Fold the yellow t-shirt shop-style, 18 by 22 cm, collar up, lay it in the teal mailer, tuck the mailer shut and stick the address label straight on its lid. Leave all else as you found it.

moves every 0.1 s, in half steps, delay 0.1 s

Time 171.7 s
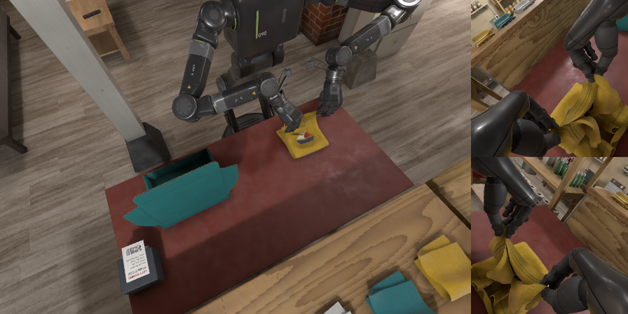C561 R549698394509599509578498437000t514541623i523552626m506546624r488547621l472549610e450668394 L580698409488599499498501600001t516464625i522449626m502449625r488453622l472452610e649630479

R518468464498500499500 L518468464
R519468462497500497500 L519468462496500499500
R520468458 L520468458
R522470452 L524468453
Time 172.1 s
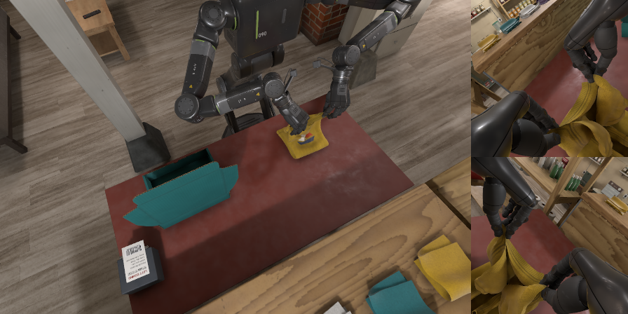C561 R553693387510599508578497437000t514541623i523552626m506546624r488547621l472549610e453666392 L584693402488599497498503600001t516464625i522449626m502449625r488453622l472452610e648626478

R524466445499502497500 L529466444496500499500
R528468440497502497500e526476483 L530468440496500501500
R530468440 L528470442496498501500
R525472449497500497500 L524472451496498501500
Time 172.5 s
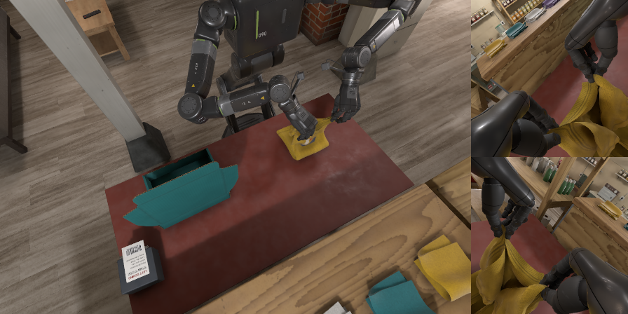C561 R558687376512599507577495437000t514541623i523552626m506546624r488547621l472549610e458661388 L589687391488599495498505600001t516464625i522449626m502449625r488453622l472452610e647623475

R516484465497500497500 L518484466
R504508489 L505508491
R494532511 L494534513498500499500e499516497
R484546530500500500500 L485548533500500500500
